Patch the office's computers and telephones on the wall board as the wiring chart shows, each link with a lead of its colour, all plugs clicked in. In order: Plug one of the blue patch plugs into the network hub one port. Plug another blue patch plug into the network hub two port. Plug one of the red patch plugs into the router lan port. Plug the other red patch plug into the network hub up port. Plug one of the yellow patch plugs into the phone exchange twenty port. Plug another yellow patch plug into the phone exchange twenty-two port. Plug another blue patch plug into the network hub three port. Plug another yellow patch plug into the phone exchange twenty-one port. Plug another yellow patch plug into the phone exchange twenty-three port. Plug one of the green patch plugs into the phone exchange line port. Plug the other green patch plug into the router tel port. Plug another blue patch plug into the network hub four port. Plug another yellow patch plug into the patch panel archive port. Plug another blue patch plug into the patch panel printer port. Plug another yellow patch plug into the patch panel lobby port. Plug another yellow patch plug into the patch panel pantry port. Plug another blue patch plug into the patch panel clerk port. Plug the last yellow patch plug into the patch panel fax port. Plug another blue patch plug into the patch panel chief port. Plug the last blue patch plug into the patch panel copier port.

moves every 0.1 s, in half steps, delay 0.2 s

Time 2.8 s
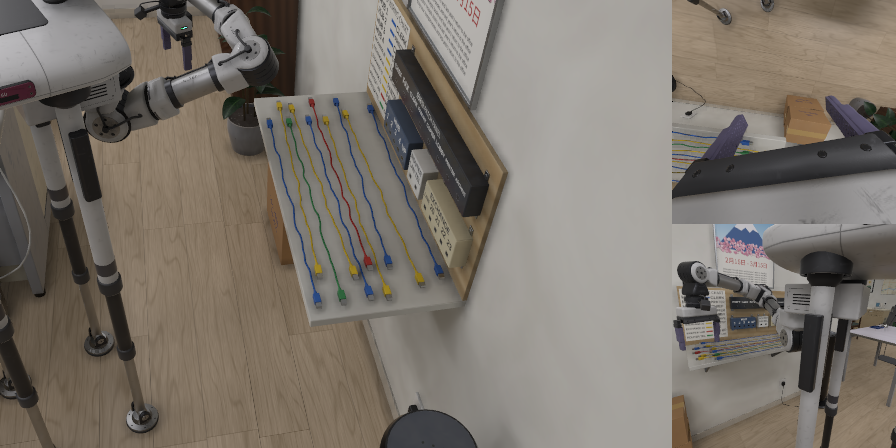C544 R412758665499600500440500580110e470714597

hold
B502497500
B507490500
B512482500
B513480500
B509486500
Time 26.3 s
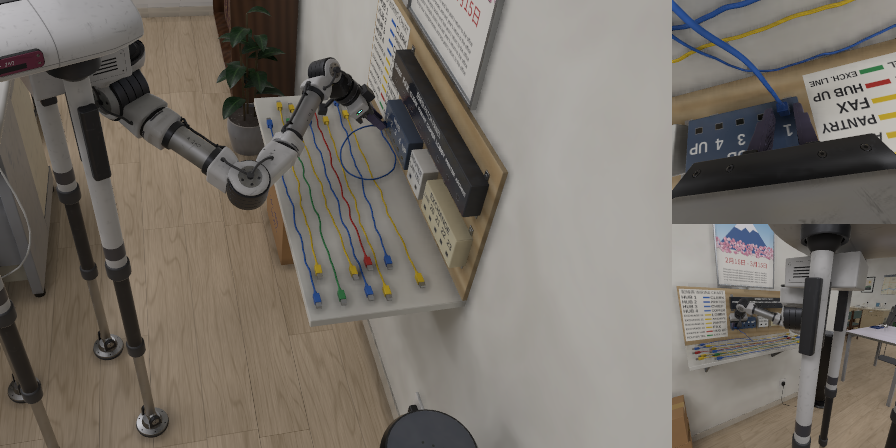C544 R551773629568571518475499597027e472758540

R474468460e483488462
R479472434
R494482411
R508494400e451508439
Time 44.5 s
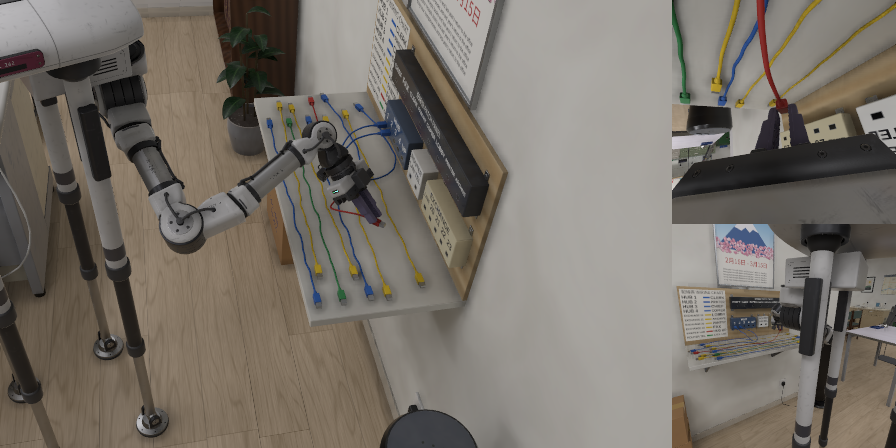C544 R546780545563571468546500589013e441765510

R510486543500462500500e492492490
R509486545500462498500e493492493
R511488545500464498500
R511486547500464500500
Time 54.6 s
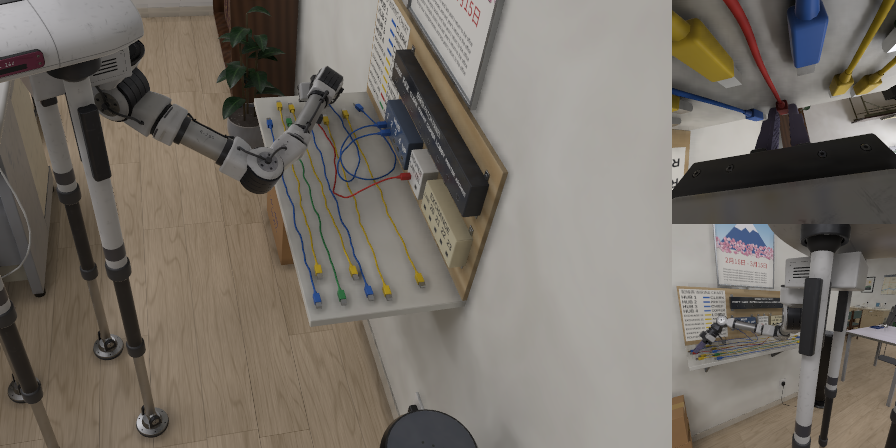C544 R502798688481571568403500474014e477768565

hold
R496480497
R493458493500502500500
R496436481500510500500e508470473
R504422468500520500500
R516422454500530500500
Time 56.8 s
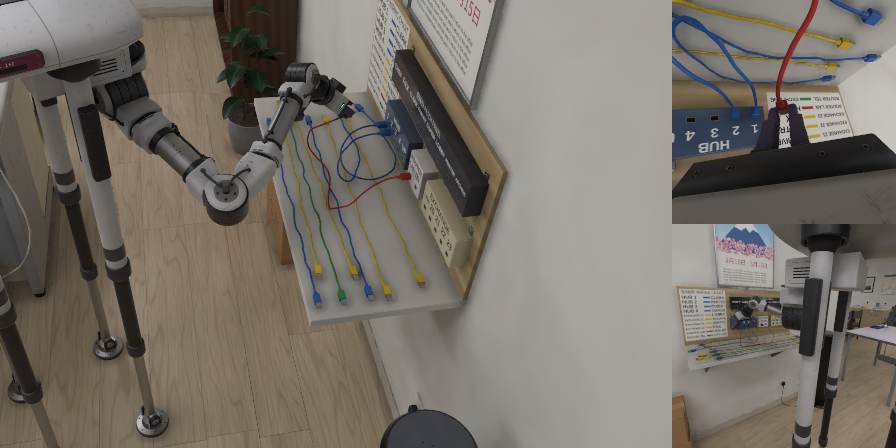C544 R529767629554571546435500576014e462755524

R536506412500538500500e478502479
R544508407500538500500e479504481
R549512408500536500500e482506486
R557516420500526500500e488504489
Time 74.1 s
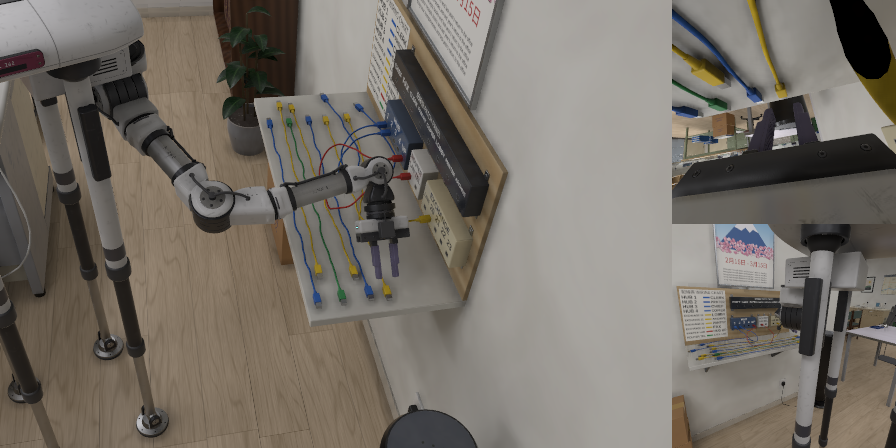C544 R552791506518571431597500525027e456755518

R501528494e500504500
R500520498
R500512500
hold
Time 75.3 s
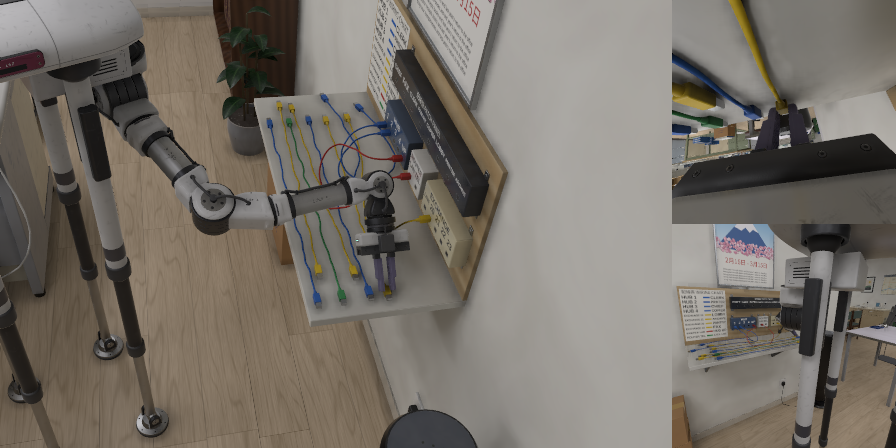C544 R553798504517571431597500524014e456757518

hold
R500488500500492500500
R498474500500484500500
R502468502500476500500
R505472503500468500500
R507474506500464500500
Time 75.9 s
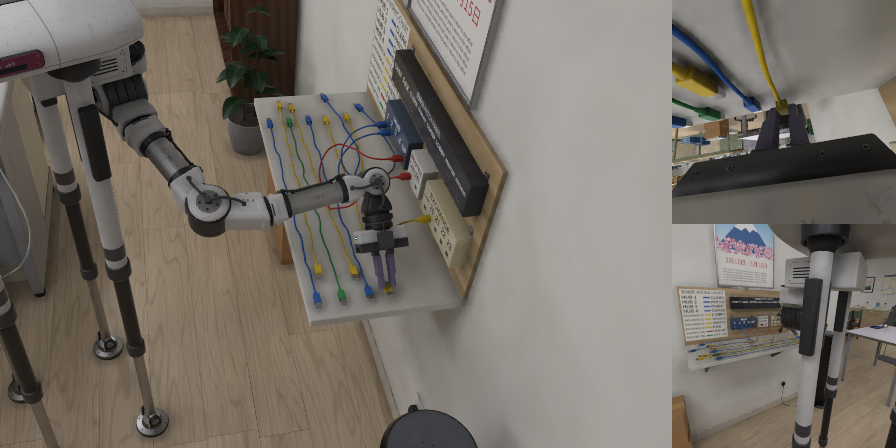C544 R553794504523571433595500532014e454757516

R509476506500464500500e467488471
R511478506500464500500e471486474
R511480508500464500500e472492478
R513482509500464500500e471494480
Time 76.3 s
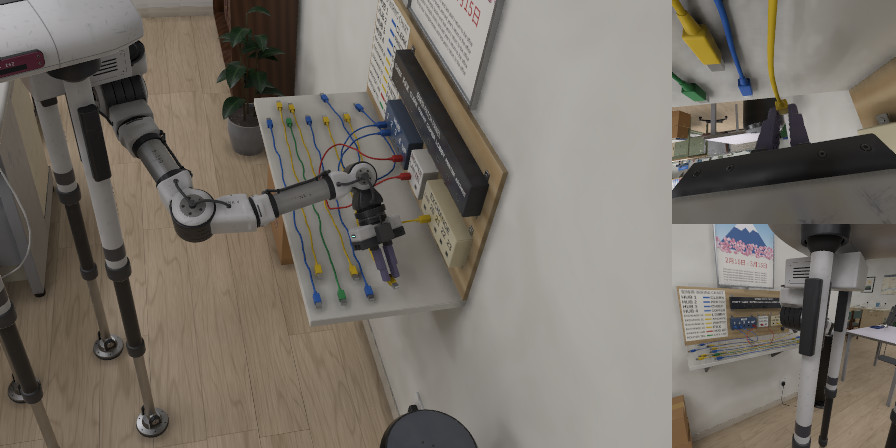C544 R555789506539571441583500556014e447755510

R513482509500464500500e471492480
R512482511500464498500e475494483
R512482511500464498500e477496485
R514482511500464500500e478490485
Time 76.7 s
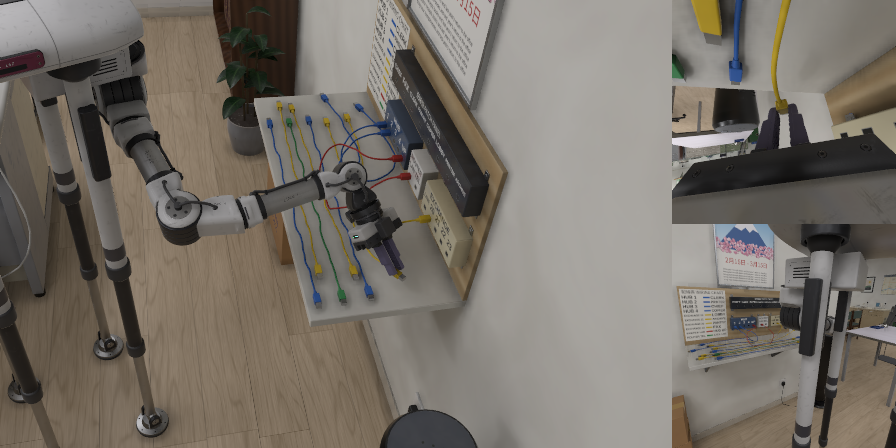C544 R557785508553571454565500576014e441753506

R514484513500462500500e478488485
R514484513500464500500
R514484513500464500500
R514486513500464500500
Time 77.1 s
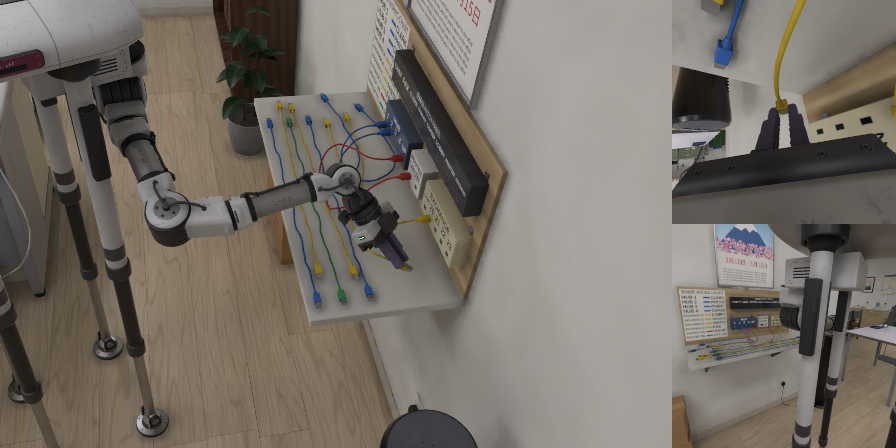C544 R560781510564571470542500591014e436751502

R514486513500464500500
R516486513500464500500e497486495
R515486515500464500500
R515486515500464500500
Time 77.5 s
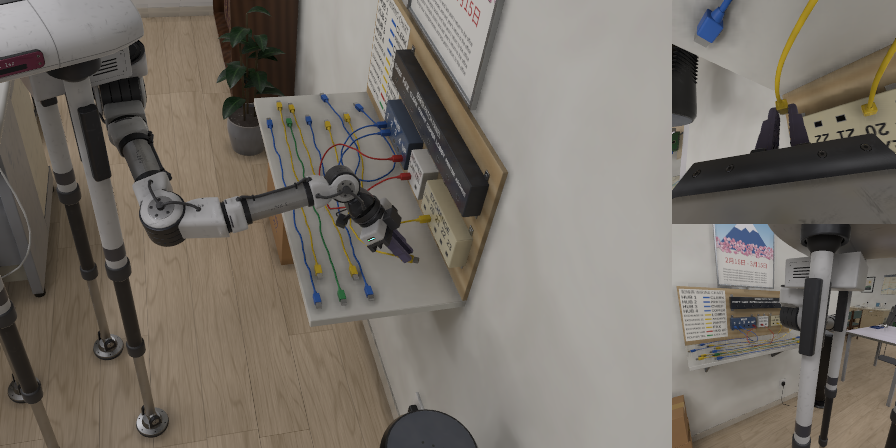C544 R563778513569571488517500599014e434750501

R517488516500462498500
R519488516500462498500
R521488517500466500500
R527488518500478500500e530488514
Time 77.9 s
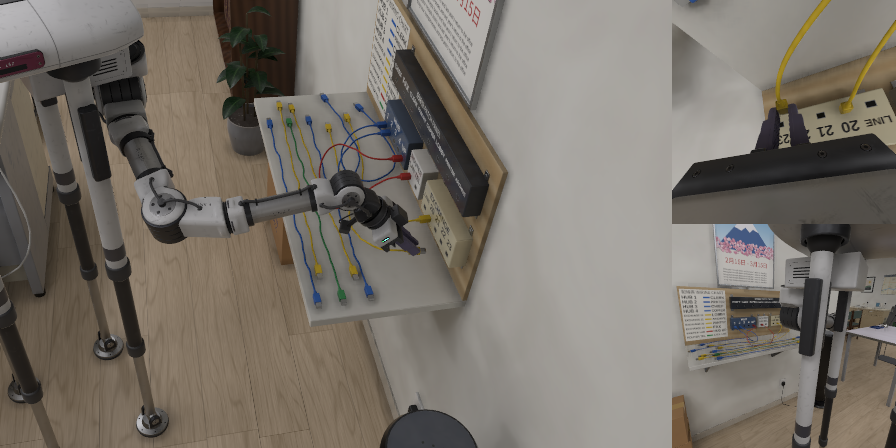C544 R567775516570571508489500599014e436748501

R528490514500490500500e528486514
R517496508500496500500e519490508
R505498503
hold
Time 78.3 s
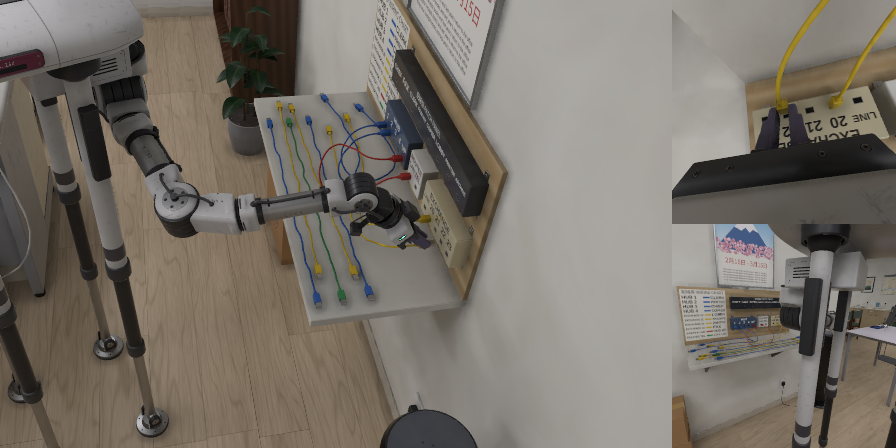C544 R572773520568571518475500597014e442746504

hold
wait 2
R504500499
R510500500
R512500500
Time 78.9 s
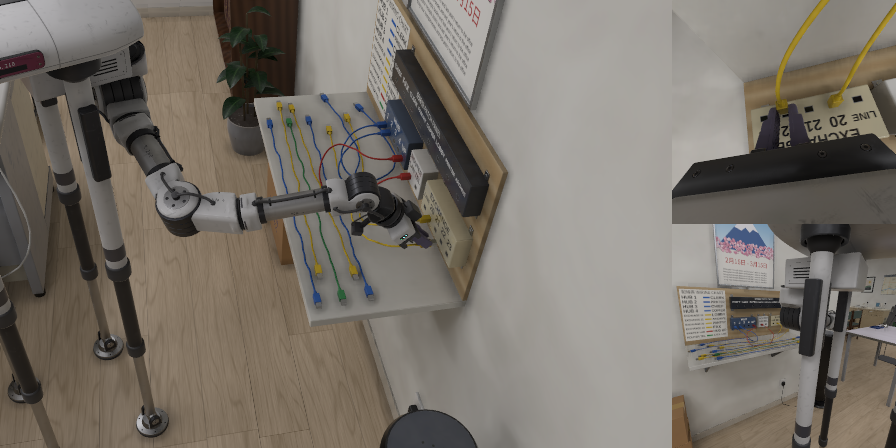C544 R572773520568571518475500597014e442745504

R510500502
R509500504
R509500504
R510500502
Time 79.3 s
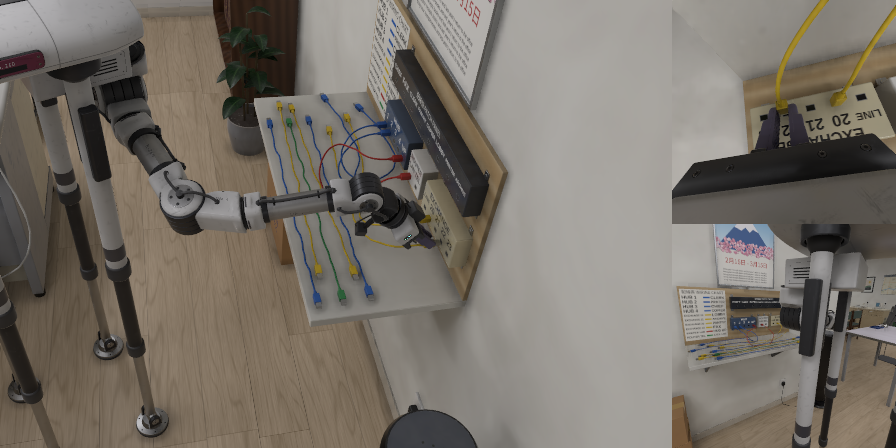C544 R575773520568571518475500597014e445745506

R512502502
R514502503
R514502503
R514502503
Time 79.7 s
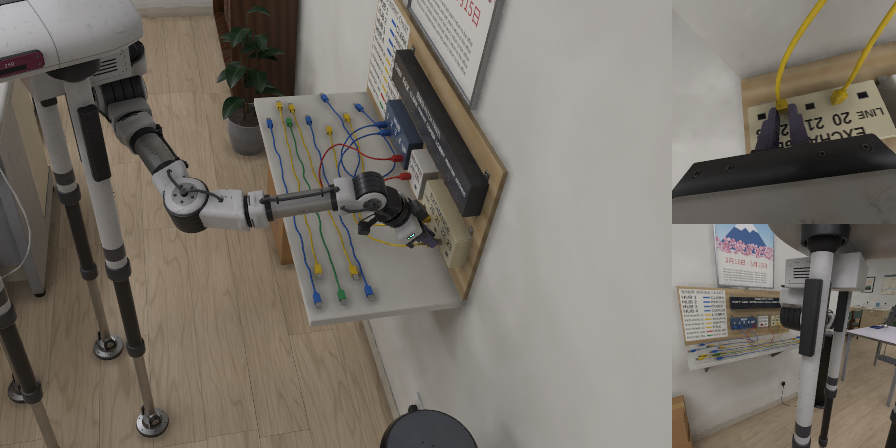C544 R576773521568571518475500597014e446745507

R518502504
R520502504
R520502504
R516502503
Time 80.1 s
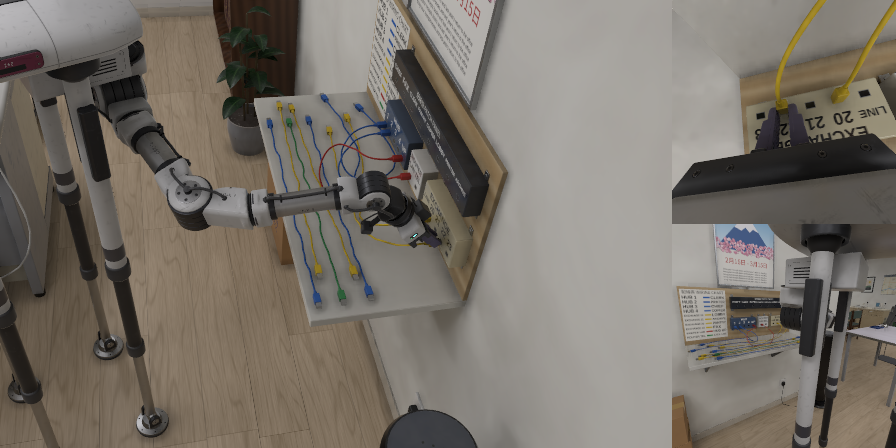C544 R578773521567572518475500597014e448744508

hold
R512502502
R508502502
R504502501
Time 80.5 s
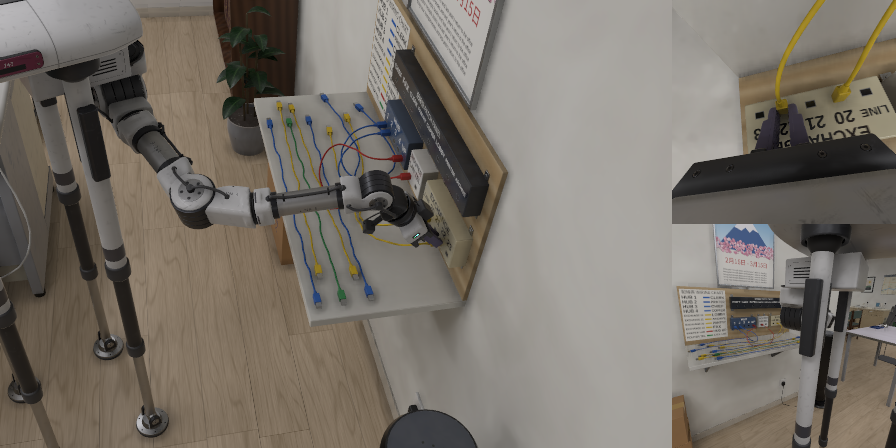C544 R578773521567572518475499597014e449744509

R502502500
R500502500
hold
hold
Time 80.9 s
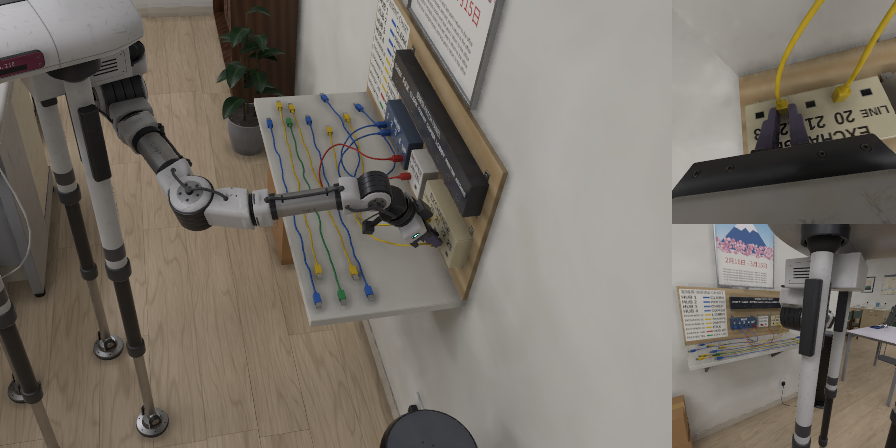C544 R578773521568571518475500597013e448744508

hold
R500502500500500500513
hold
hold
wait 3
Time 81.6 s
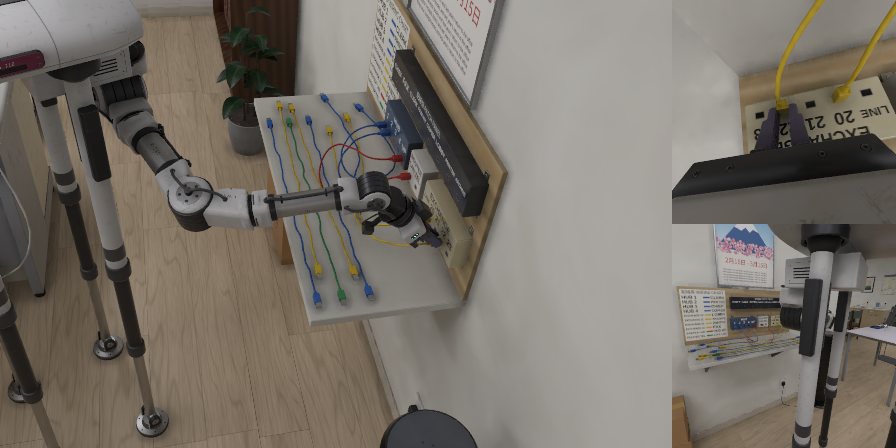C544 R578773521568571518475500597022e448745508

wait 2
R489486496
R471474492
R447468487e452490468
R431472488500502500500e437490460
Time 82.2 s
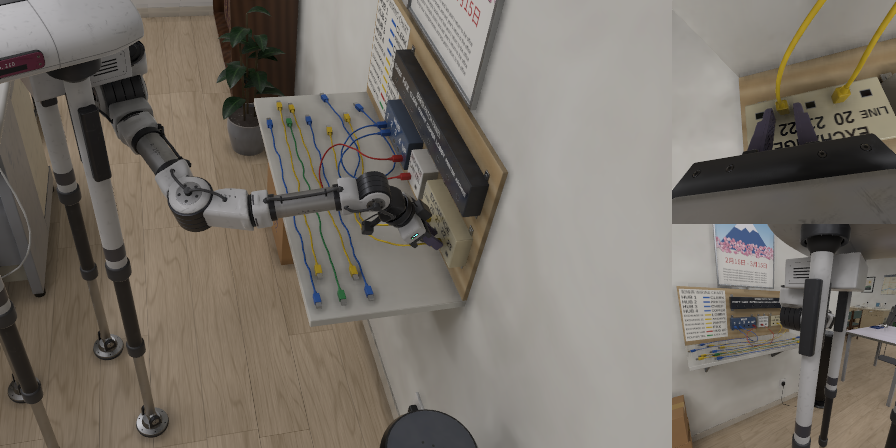C544 R577772521568571518475500597026e447745507

R433482486500510500500e435502466
R443496488500520500500e446506475
R457506489500530502500e459498481
R467508489500534502500e470492486
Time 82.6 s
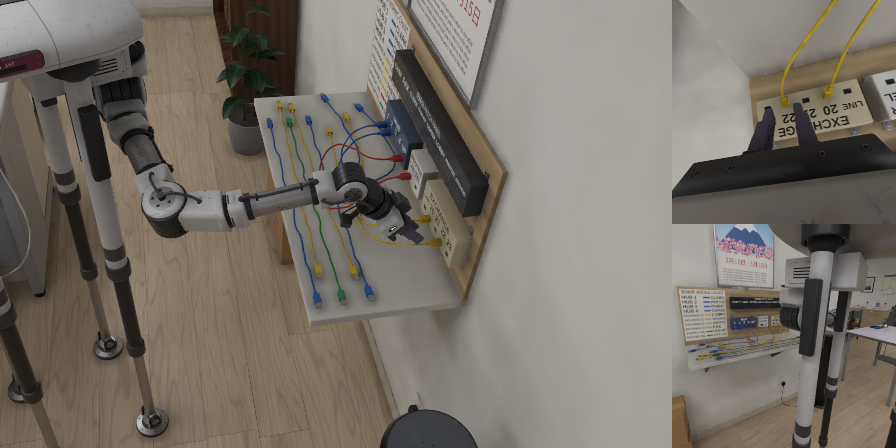C544 R565766518569571515479500598026e435744500

R476508489500536500500
R478508489502536500500
R478510489502536500500
R478512489500538500500
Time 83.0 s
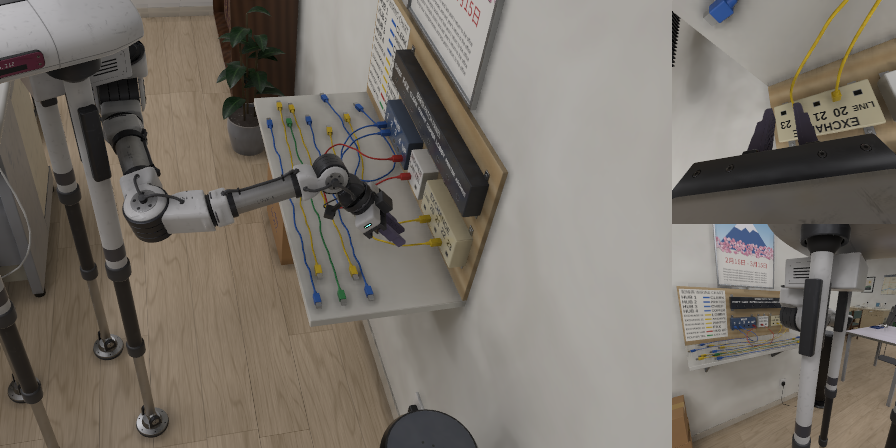C544 R557768515571571498503500600026e428743497

R479514492500538502500
R481514492500536502500e511498504
R482516490500536500500e509500504
R482516490500536500500e515504507
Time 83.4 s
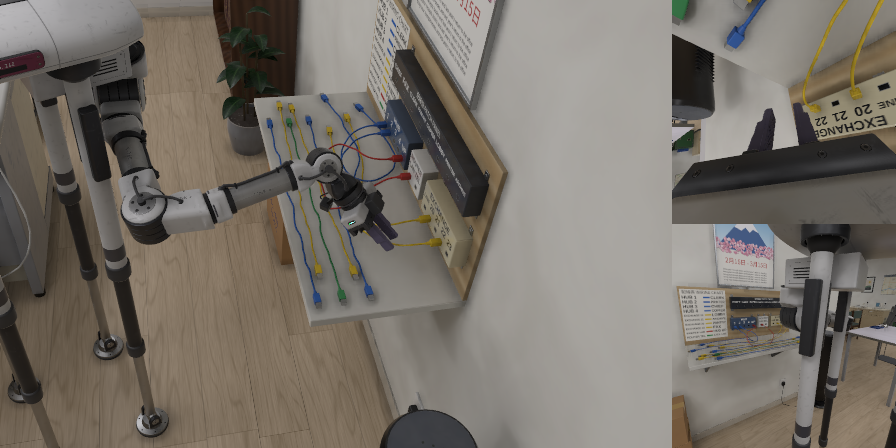C544 R552770513567571479530500595026e428744497

R483518492500536500500e522508511
R485518493500536500500e524506511
R485520493500538500500e524504511
R486520491500538500500
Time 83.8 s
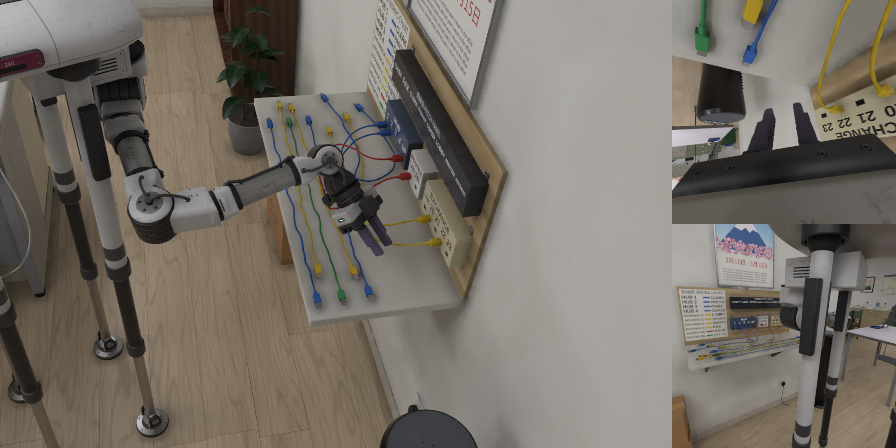C544 R548773511559571462554500584026e431745498

R487522491500536500500
R487524491500536502500
R489524494500536502500
R489524494500536500500
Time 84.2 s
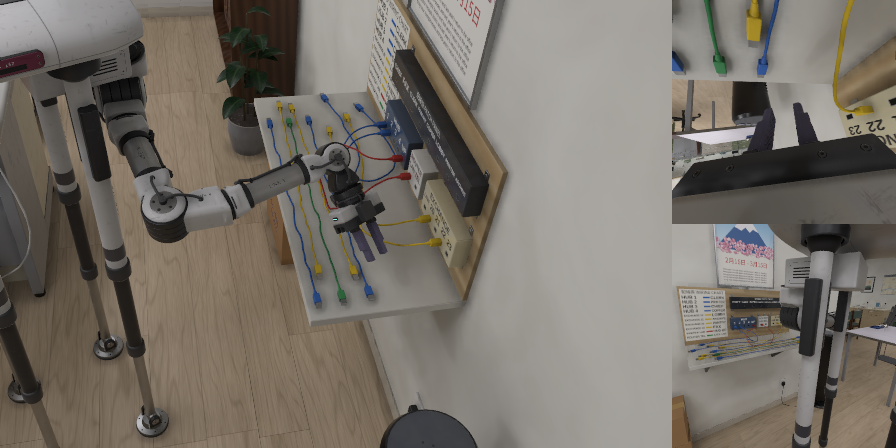C544 R545778510547571447575499566026e436747501

R489526494500536500500e531508521
R491528492500536500500
R494528491500532502500
R495528493500526502500
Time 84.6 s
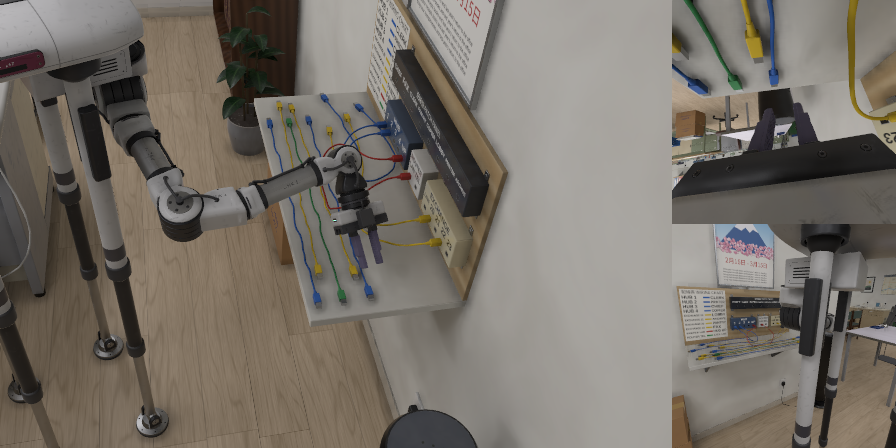C544 R543783508531571436590500543026e443750506

R497518495500516500500
hold
hold
hold
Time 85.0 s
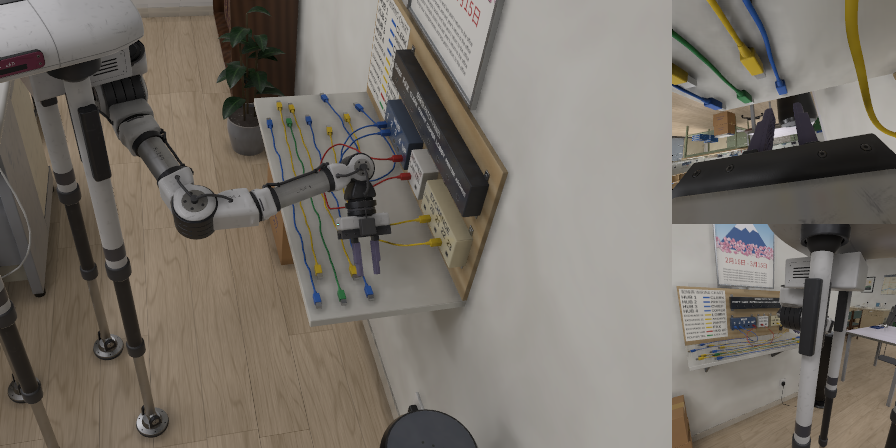C544 R542789506518571431597500525026e448752510

R504510493
R507522487500498500500
R507532485
R506534489e496510501
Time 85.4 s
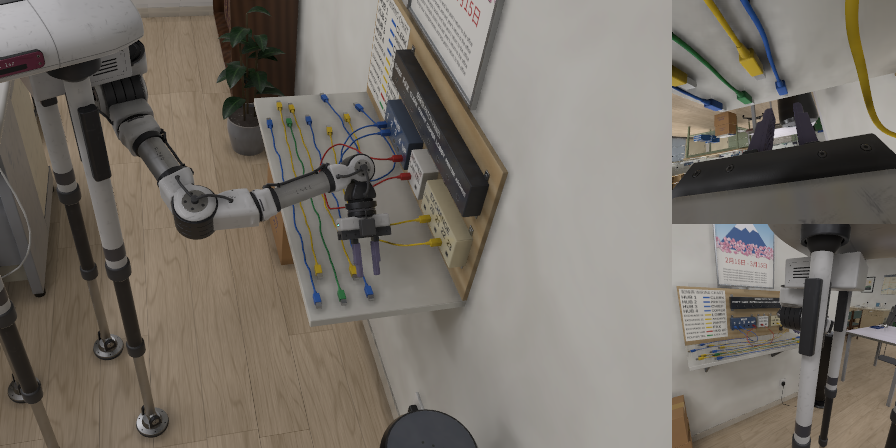C544 R542789506518571431597500525026e448753510

R504532493e498508502
R501524496
R500512500
hold
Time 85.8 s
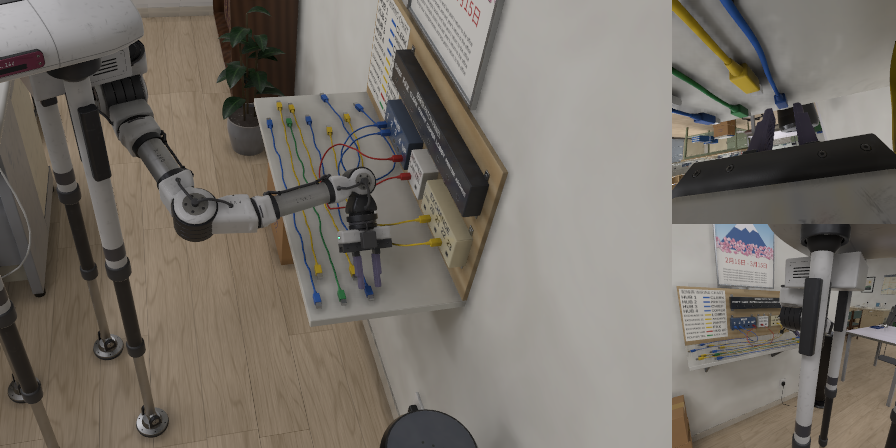C544 R543796503518571432597500526026e447755510

hold
R500500500502498500473
hold
R500500500500500500500
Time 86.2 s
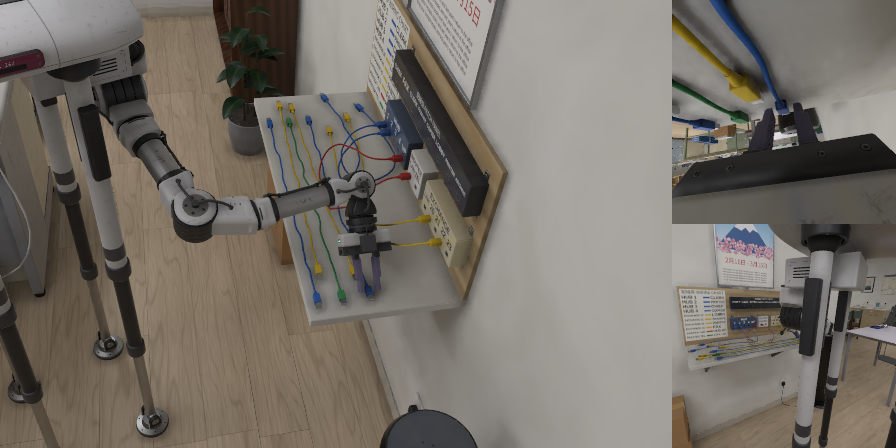C544 R543798503518571432597500526026e447756511

hold
hold
hold
hold
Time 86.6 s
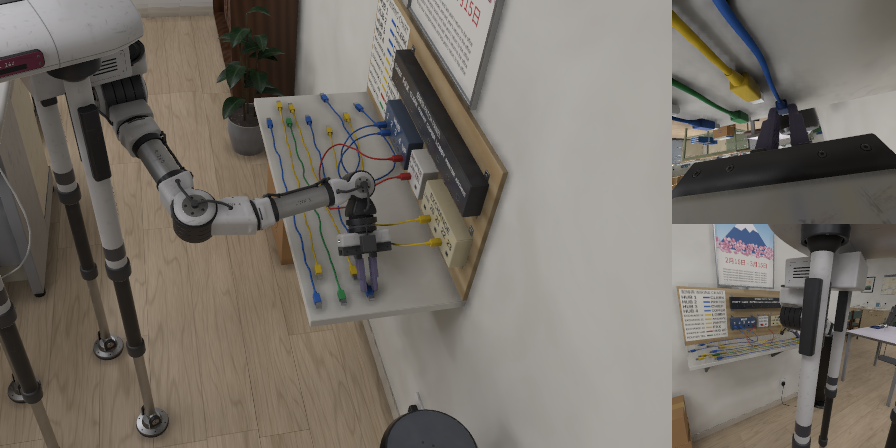C544 R543798503519571432596500526014e447756510

hold
R496480501
R491458502500498500500
R489436512500490500500e488470481
R490424527500480500500e480462476
R495422546500470500500
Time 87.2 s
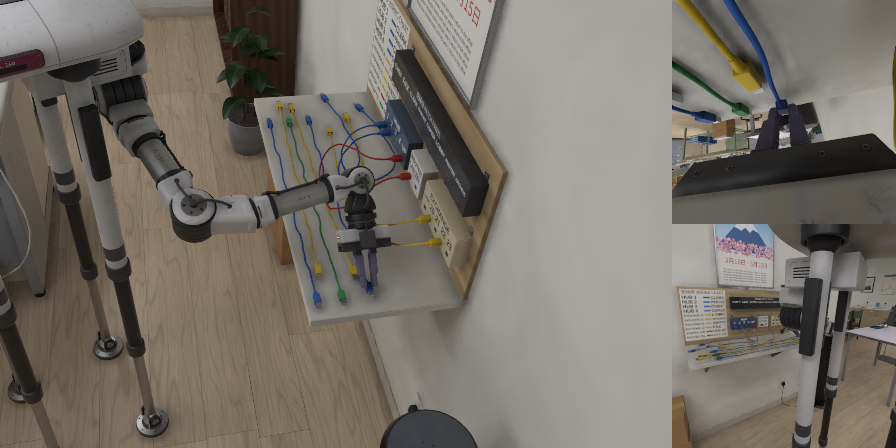C544 R542793504519571432596500527014e447754509

R500432561500464500500
R502448572500462500500
R503460576498462500500e495482493
R505470577498462500500e499482496
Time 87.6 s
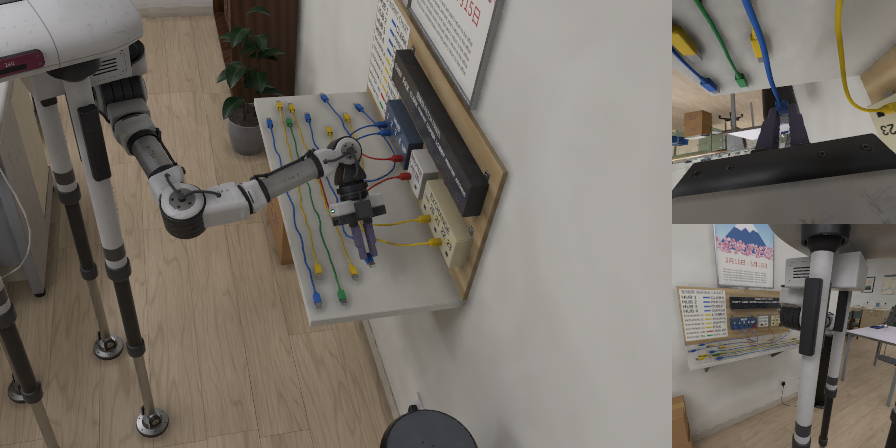C544 R541778513533571438589500546014e443747505

R504478578500462500500e498492498
R504484578502462500500e500496500
R504488578500462500500e502496500
R504490578500462500500e502498500
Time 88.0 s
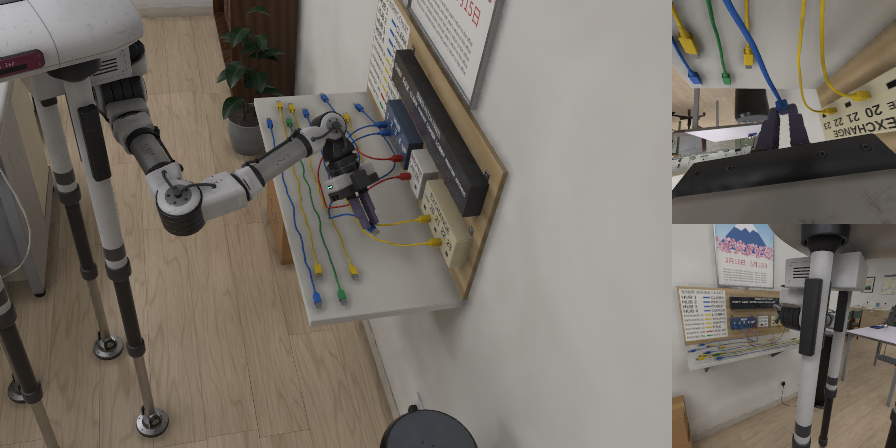C544 R542770530549571449572500569014e442744504

R504492580500462500500e505498503
R502494580500462500500
R502496578500462500500
R502498580500462500500
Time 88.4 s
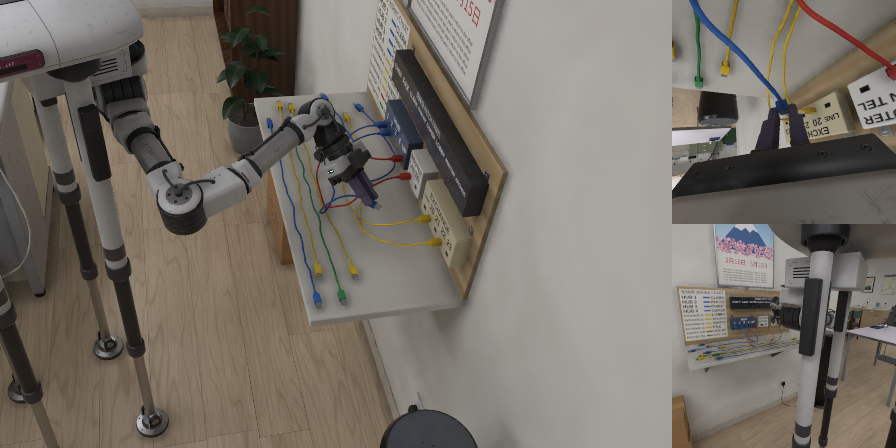C544 R542768547561571465550500587014e443744504

R502500582500462500500e507500504
R501502584500462500500e511500506
R501502586500462500500e516502511
R500502590500462500500e520504514
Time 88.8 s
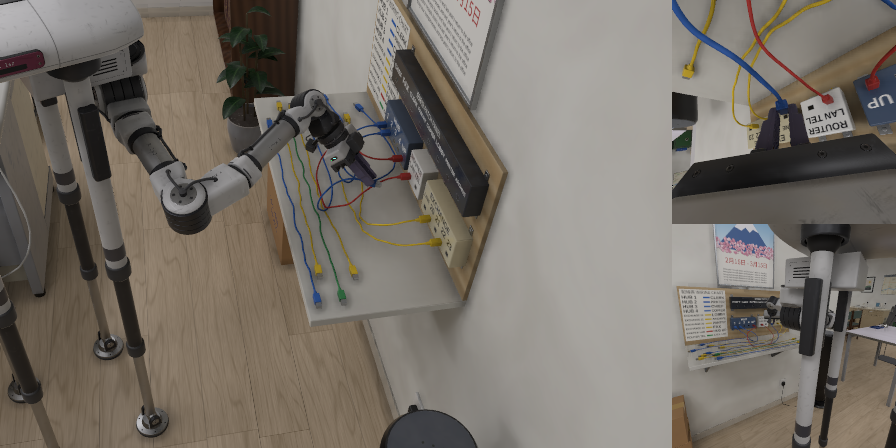C544 R543768564569571483523500597014e445744506

R499506594502462500500e523504517
R502510598502462500500e528506522
R508512602500464500500e537504530
R519516596500474500500e547502540
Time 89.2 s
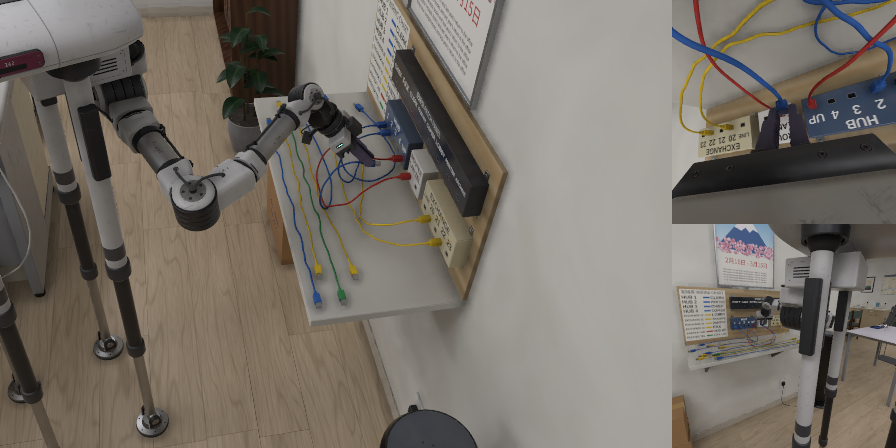C544 R542768584571571503495500600014e449745509

R530520582500486500500
R533516560
R525510538
R513506517
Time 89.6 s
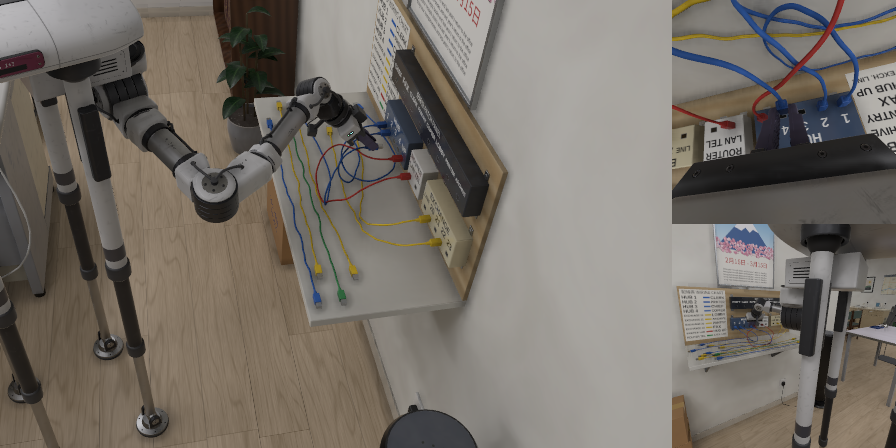C544 R546772604568571517475500597014e459746517

R505502505
hold
hold
hold
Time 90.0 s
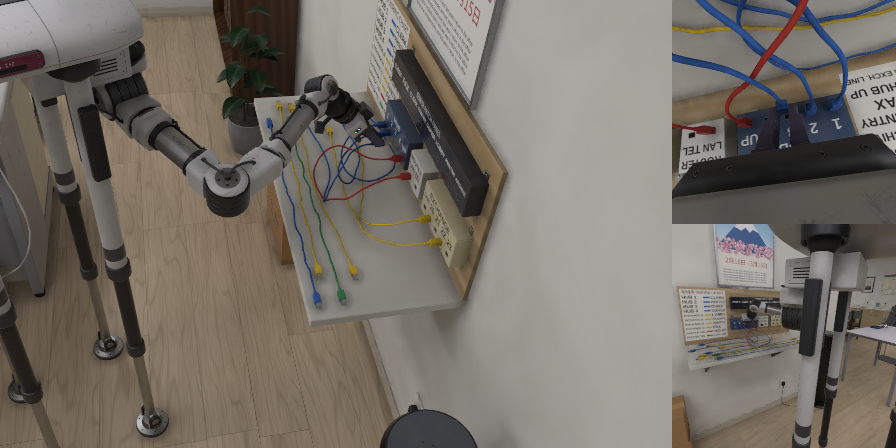C544 R550773609568571517475501597014e463746522

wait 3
R504498503502500498500
R507496504
R509496504
R511498504
R511498504
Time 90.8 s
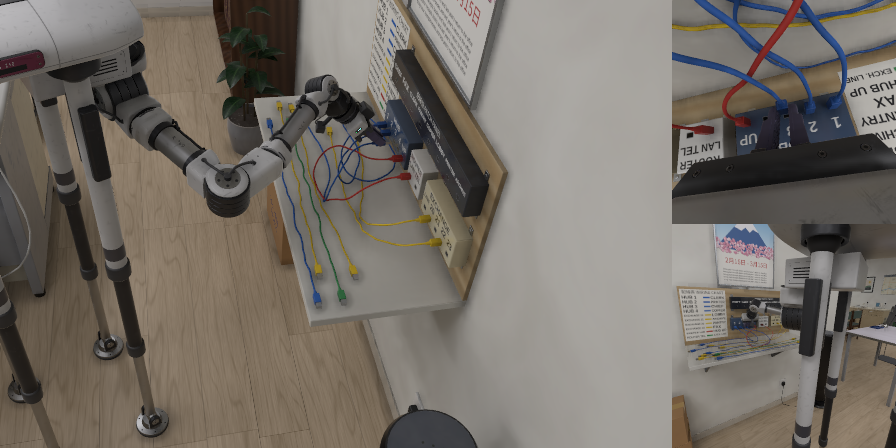C544 R550773610569570518475500597014e463747522

R512500502
R510500502
R509500504
R511500504e507488506
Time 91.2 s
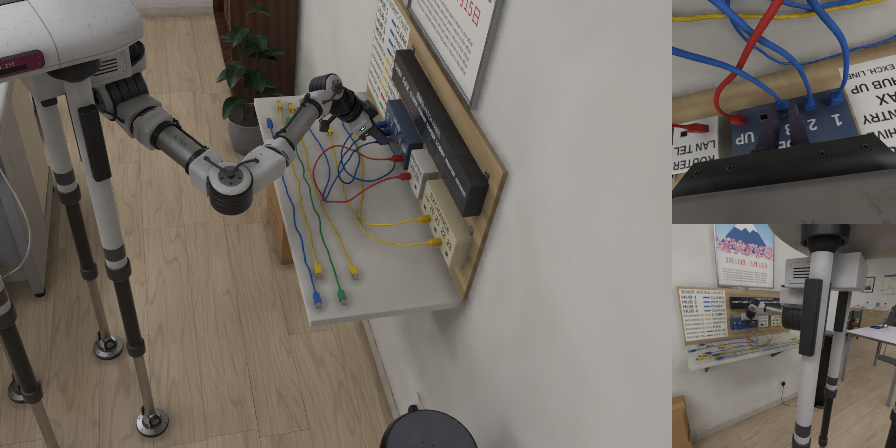C544 R553773610569570518475500597014e464746524

R514498503e507488506
R516498503e507496507
R516498503e505502507
R518498504
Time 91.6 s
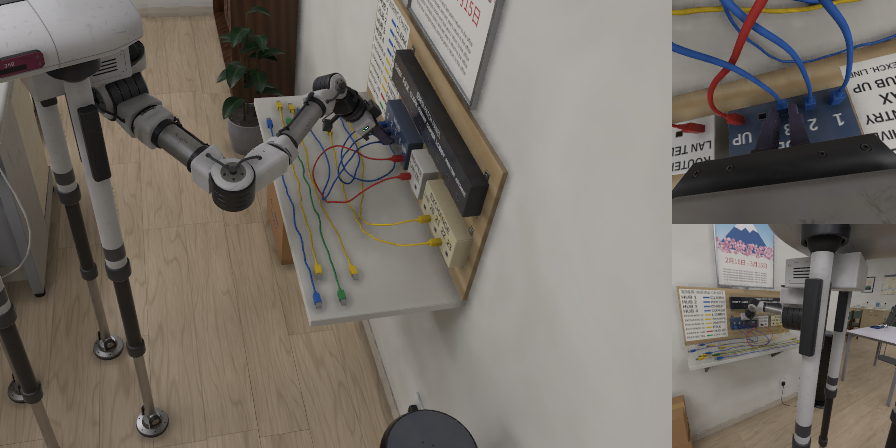C544 R555773611568571518475500597014e466745525

R520498504
hold
hold
R506500501
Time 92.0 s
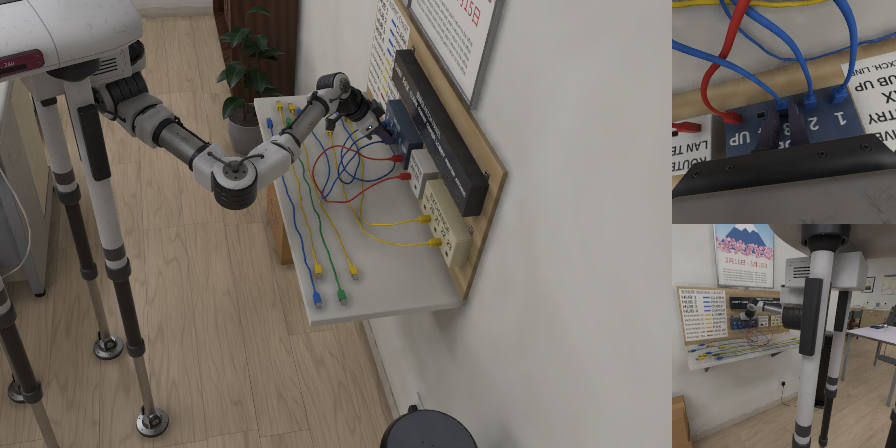C544 R556773611568572517475500597014e467745526

R502500500
R500500500
R498498500
R496498499
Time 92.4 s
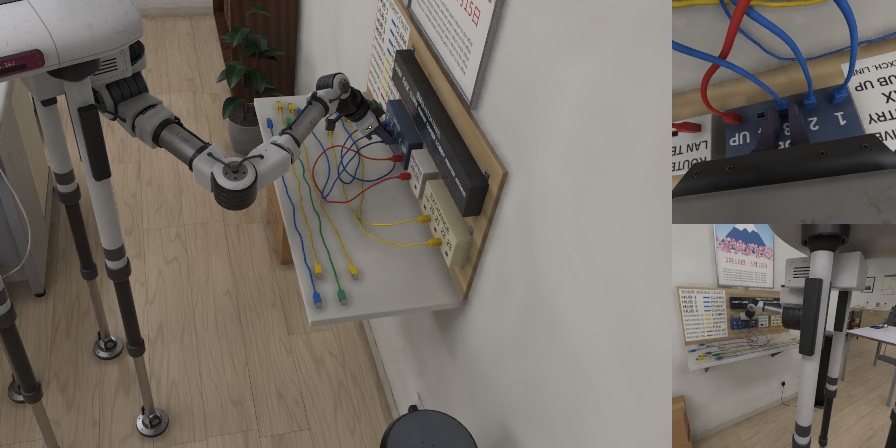C544 R556773611568571518475500597014e466745526

hold
hold
R500498500
hold
